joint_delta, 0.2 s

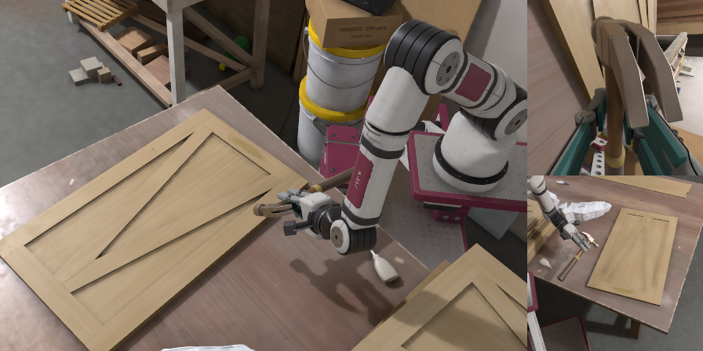R joints 52 46 12 119 -72 70 -102, 416 -409 125, -70 -47 -54, -46 -28 84, 15. Torso joints 418. Camera 1249 -463 1145, -66 -1 -75, -9 99 7

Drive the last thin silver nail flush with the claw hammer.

R531466541490527446449486
